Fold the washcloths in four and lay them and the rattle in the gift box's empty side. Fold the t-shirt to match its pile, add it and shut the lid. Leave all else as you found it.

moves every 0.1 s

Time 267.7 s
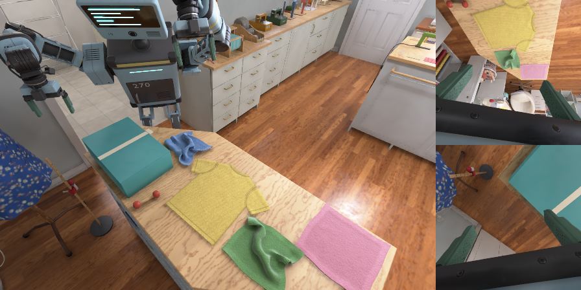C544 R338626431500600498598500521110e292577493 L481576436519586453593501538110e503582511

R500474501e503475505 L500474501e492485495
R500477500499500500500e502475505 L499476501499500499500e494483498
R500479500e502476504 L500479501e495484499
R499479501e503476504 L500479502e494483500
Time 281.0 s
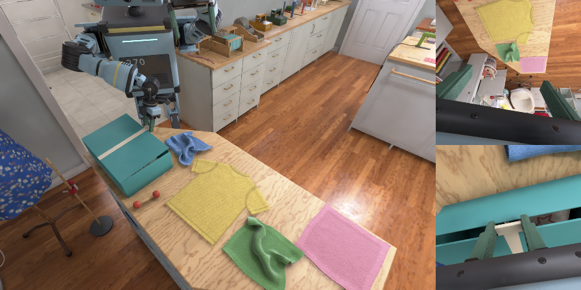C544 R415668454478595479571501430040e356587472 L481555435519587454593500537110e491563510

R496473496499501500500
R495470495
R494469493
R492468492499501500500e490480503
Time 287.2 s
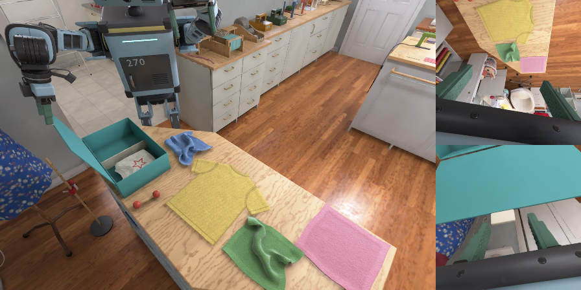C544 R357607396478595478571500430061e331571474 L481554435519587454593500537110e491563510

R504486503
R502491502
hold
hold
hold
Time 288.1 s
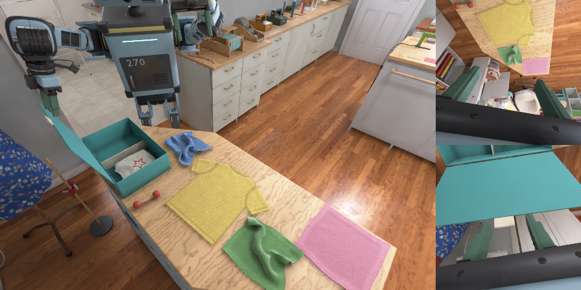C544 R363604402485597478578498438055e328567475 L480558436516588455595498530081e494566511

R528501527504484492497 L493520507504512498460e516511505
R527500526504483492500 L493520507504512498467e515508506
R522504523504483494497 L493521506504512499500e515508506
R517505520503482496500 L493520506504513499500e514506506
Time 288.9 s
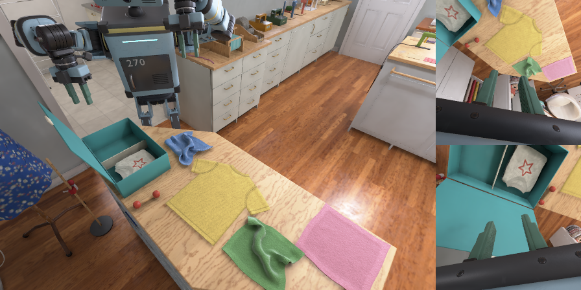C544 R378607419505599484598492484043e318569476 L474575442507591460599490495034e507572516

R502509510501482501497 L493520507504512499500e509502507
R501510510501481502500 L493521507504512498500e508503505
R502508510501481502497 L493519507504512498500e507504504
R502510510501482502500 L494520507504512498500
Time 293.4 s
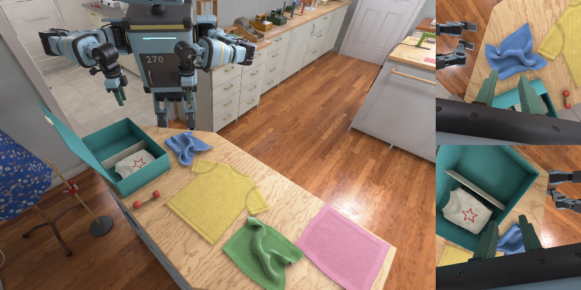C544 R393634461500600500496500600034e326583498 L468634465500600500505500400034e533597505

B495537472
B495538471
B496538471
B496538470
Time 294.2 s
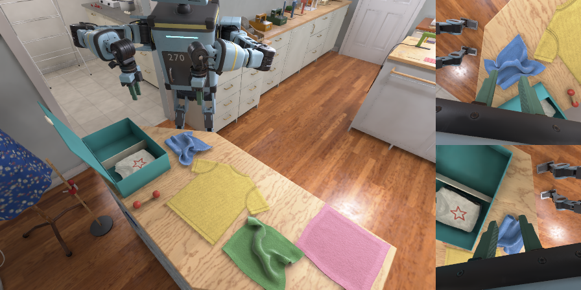C544 R406634472500600500513500599034e347583521 L480634463500600500488500401034e551597491

B496533474
B496532476
B496530478
B496527479
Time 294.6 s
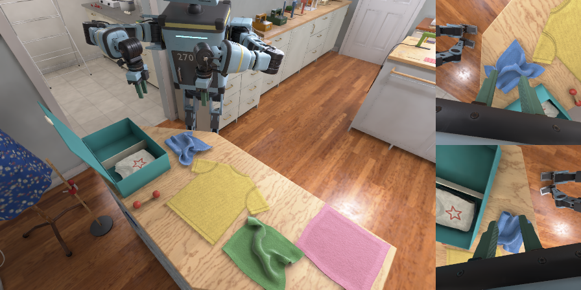C544 R413634477500600500521500598034e357583529 L486634461500600500479500402034e559597484

B496524481
B497521484
B498518486
B498514488
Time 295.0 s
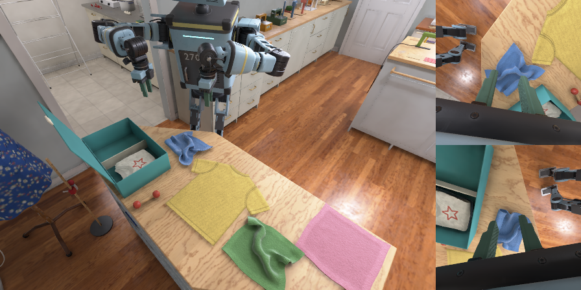C544 R417634479500600500526500597034e364583535 L489634460499600500474500403034e563597479

B498511491
B499509494
B499505496
B499502498
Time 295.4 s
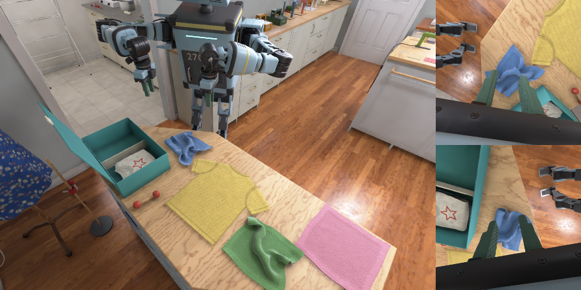C544 R419634480500600500528500596034e367583537 L491634459499600500472500404034e565597477

B500503498
B499506494
B498511490
B498516486
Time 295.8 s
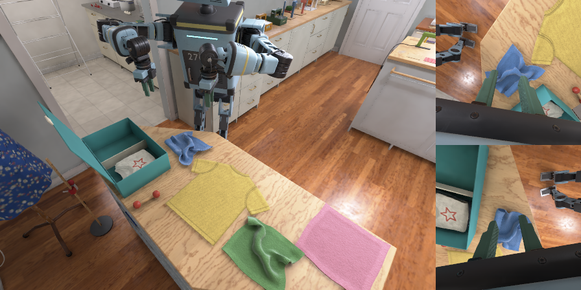C544 R419635481500600500530500595034e369583539 L490634459500600500471500404034e566597475

B498520482
B497523479
B496525477
B496528474
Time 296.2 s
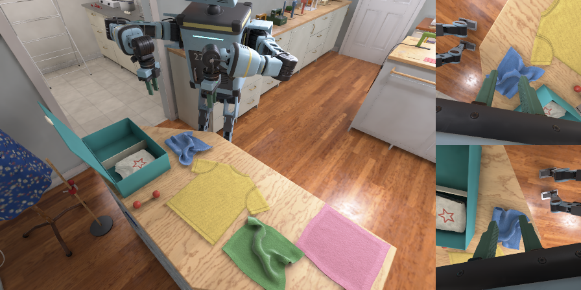C544 R423634484500600500536500593034e376583544 L493634457500600500465500406034e569597469

B496531471
B496534469
B496535468
B496537466
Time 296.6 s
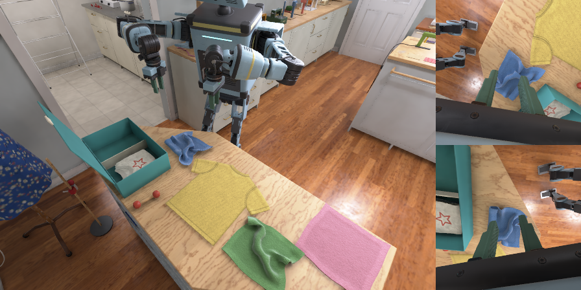C544 R429634488500600500544500590034e388583552 L496634454500600500456500410034e572597459

B496537466
B496537466
B496537466
B495536466
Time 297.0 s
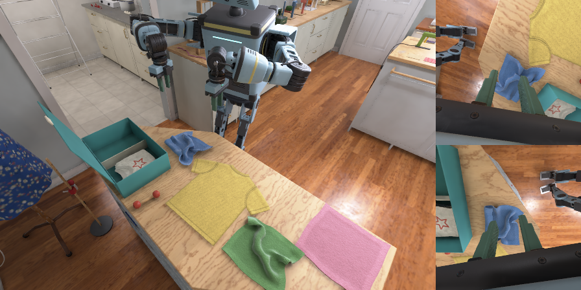C544 R436634491500600500554500584034e402583560 L499634451499600500447500415034e575597447

B495535467
B496534469
B496532471
B497529473
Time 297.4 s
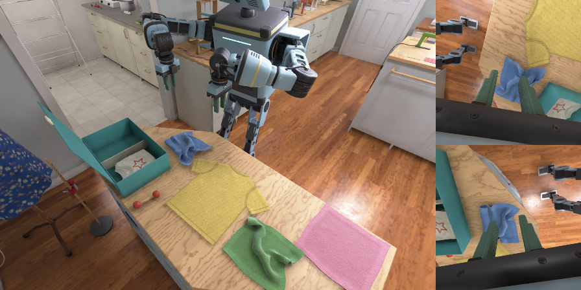C544 R442634494500600500561500579034e415583566 L502634448499600500440500420034e577596437

B497526475
B497523479
B497520482
B498516485
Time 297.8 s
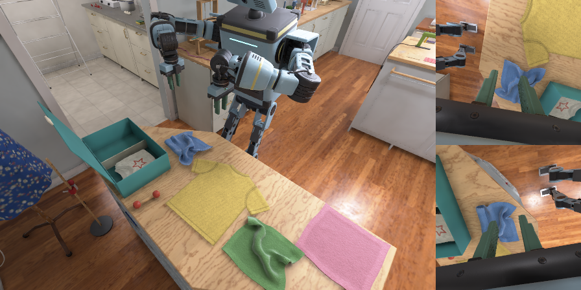C544 R448634495500600500567500574034e425583569 L503634445499600500433500425034e578597429

B498512489
B499508492
B499504496
hold
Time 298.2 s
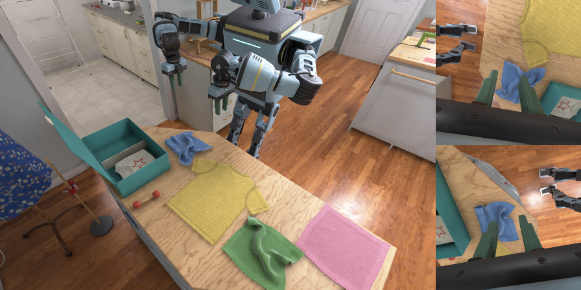C544 R449634496500600500569500573034e429583570 L504634444499600500432500427034e578597426

hold
hold
hold
R500501499500501500497 L500501500500500500497
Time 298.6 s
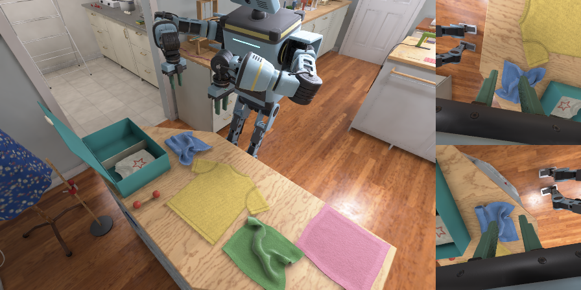C544 R449634496500600500569500573034e429583570 L503634444499600500432500427034e578597426

R501506498500503500500 L498506501
R502514497500506500500 L496514502
R503522495500510500500 L493522503500501500500
R504527493500514500500 L491527503
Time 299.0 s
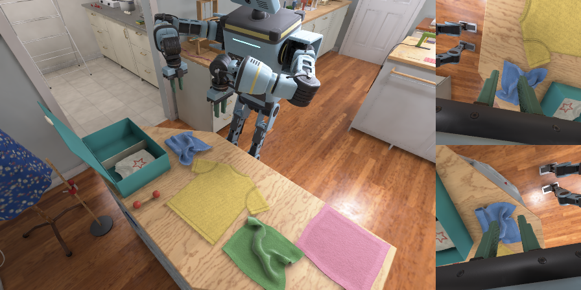C544 R450640494500600500575500566031e429586568 L502640445499600500431500428031e576599426

R505530493500515500500 L490530503
R505530493500515500500 L490530504500501500500
R505530492500515500500e503510490 L491531505
R505530492500514500500 L491531504500501500500
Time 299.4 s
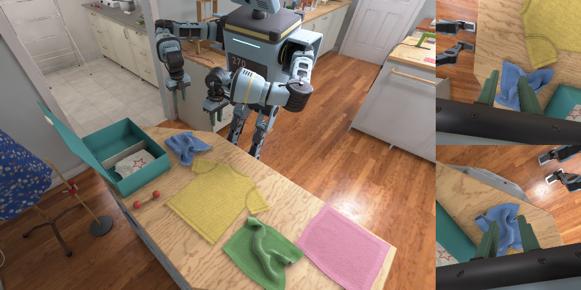C544 R452654491500600500589500546031e429591564 L497653447500600500430500428031e573606428

R505530492500514500500 L490530504
R505531493500515500500 L491530504500501500500
R505530493499515501500 L490530504
R505529493500515500500 L490530504e490511505
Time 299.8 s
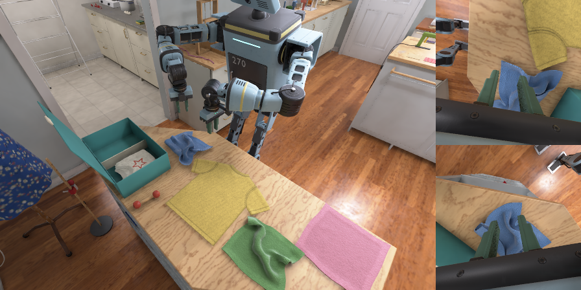C544 R454667487500600500597500525031e431598559 L493667449500600501429500429031e569613430

R505530493500515500500 L491530504499501500500
R505530493500515500500e506514489 L491530504
R505530492500515500500e506514489 L490530505500501500500
R505528492499514500500e506515490 L491528504
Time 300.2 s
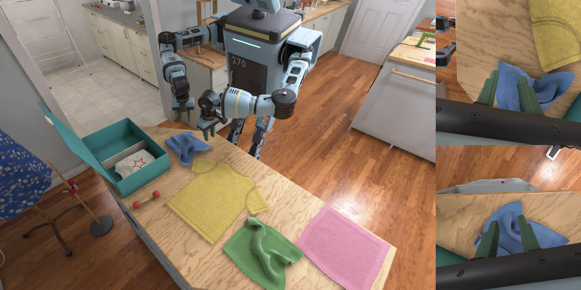C544 R456680484500600500600500502031e433605554 L489680451500600500428500430031e564619433

R504524495500511500500 L493525503500501500500
R502515496500508500500 L495515502
R502509498 L497508502
hold
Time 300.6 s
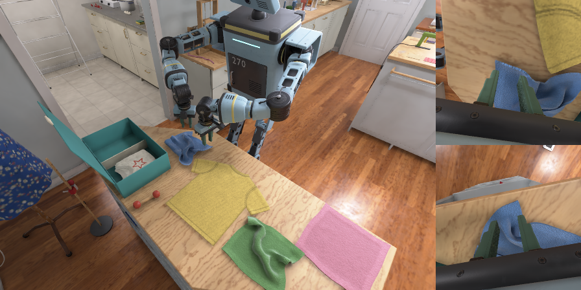C544 R458688482500600501599500489031e435610551 L486688452500600500428500431031e562623435

hold
hold
R500503500 L500504500
R500507500 L500508501
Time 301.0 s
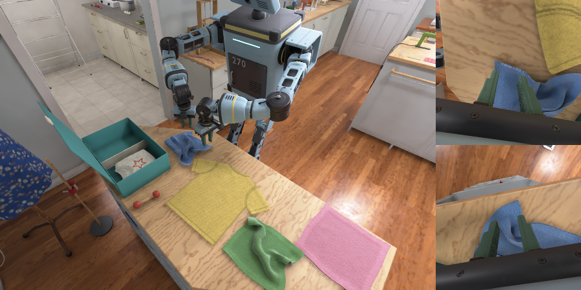C544 R458689482500600500599500490031e435610551 L486689452500600500428500431031e562623435

R500512500 L500512502
R500515500 L499514502
R500516500 L499515503
R500514500 L499515503
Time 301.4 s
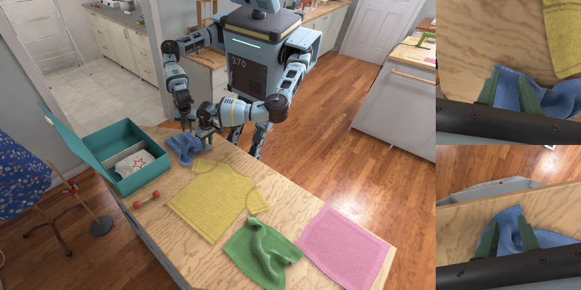C544 R458696482500600500599500490031e436614551 L486695453500600500428500431031e561626437

R501512500 L499512502
R500508500 L499508501
R500504500 L500504500
hold
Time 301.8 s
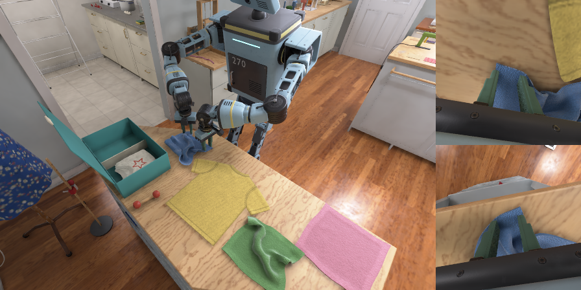C544 R458699482500600500599500490031e437616550 L486698454500600500428500431031e560628438

hold
hold
R500501500 L500501500
R500502500 L500502500
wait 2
